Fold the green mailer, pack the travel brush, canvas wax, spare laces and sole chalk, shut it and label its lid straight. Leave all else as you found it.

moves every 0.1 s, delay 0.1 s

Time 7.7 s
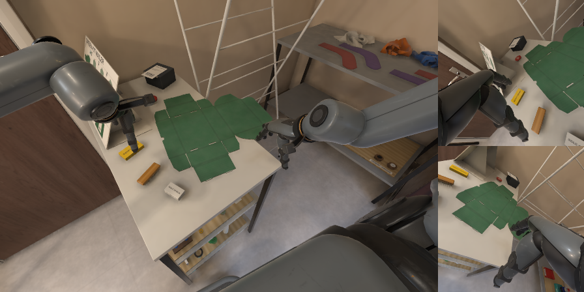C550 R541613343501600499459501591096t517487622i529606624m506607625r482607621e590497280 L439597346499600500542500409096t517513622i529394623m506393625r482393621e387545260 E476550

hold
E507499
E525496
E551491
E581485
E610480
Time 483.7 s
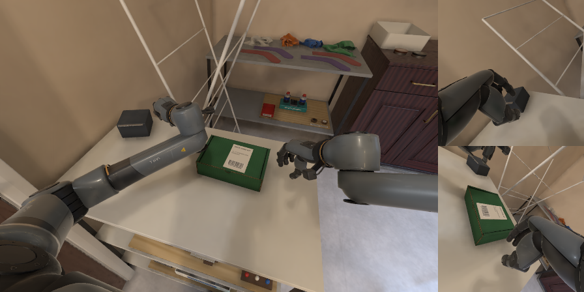C545 R559615342497600508467492594031t517523623i526570625m506571625r485571621e620530253 L454607395471587540558549435016t517477623i526431625m506456575r487459566e415597303 E517545

R551496481499506500500e512492457
R551495481499507500500e509493457
R550495481499507500500e506496459
R550496481499506499500e505501459
R550496481499506499500
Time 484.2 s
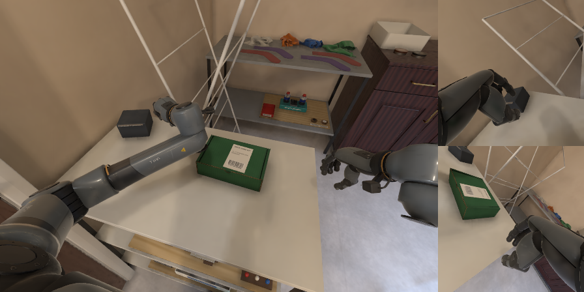C545 R584613332498600507478492597031t517523623i526570625m506571625r485571621e624528234 L454607395471587540559549435016t517477623i526431625m506456575r487459566e415597303 E517545

R550496480499506500500
R550495480499506500500
R550495481500506499500
R546496482499505499500
R529497489499503500500
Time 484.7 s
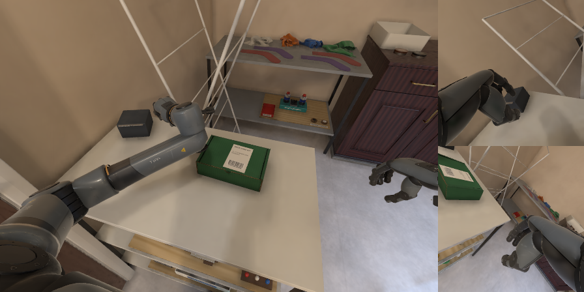C545 R614610321499600507490493599031t517523623i526570625m506571625r485571621e624530211 L454607395471587540558549435016t517477623i526431625m506456575r487459566e415597303 E517545

hold
hold
R499500501
hold
hold
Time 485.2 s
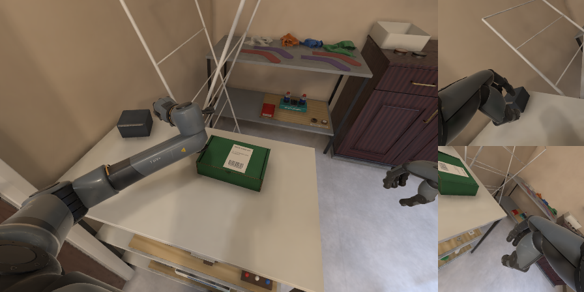C545 R616610320499600507491493599031t517523623i526570625m506571625r485571621e624531209 L454607395471587540559549435016t517477623i526431625m506456575r487459566e415597303 E517545

E492500
E471501
E446503
E433504
E443504
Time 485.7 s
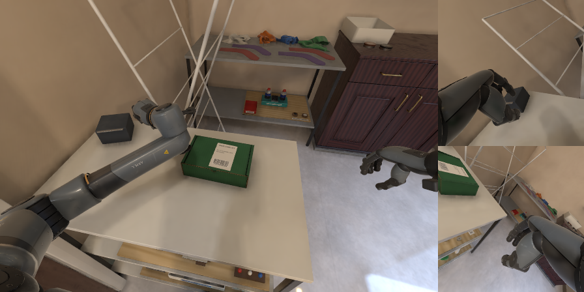C545 R599610339498600506473493596031t517523623i526570625m506571625r485571621e626530232 L426607384465587534569549447016t517477623i526431625m506456575r487459566e404597287 E507545

hold
hold
hold
hold
hold
hold
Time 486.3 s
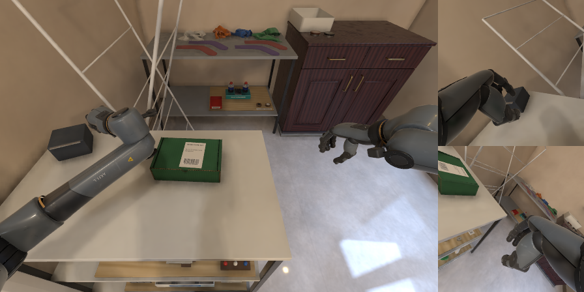C546 R585610350497600506462493592031t517523623i526570625m506571625r485571621e625530247 L409607374461587530575549455016t517477623i526431625m506456575r487459566e398597275 E500546

hold
R500499500 L500499500
R500496500e500497500 L500496500e500496501
R500492500e500492500 L500492500e500492501
R500488500e500487500 L500488500e501487500
R500483500e500483500 L500484499e501483500
R500481499e500480500 L500480499e500480500
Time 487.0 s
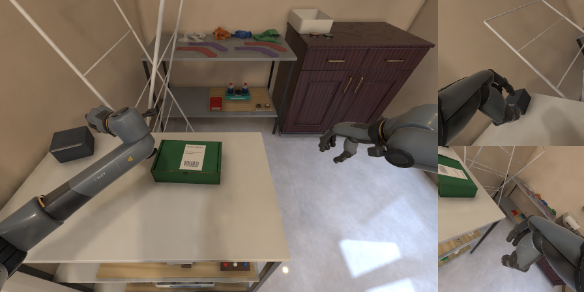C546 R585609350497600506462493592031t517523623i526570625m506571625r485571621e625530246 L409606374461587530575549455016t517477623i526431625m506456575r487459566e398597275 E500546

R500477500e500479499 L500477500e500478501
R500474500e500480498 L500474500e500478502
R500476499e500480498 L500476500e500480501
R500479499e500480499 L500478500e501480501
R500479500e500480500 L500480500e500480501
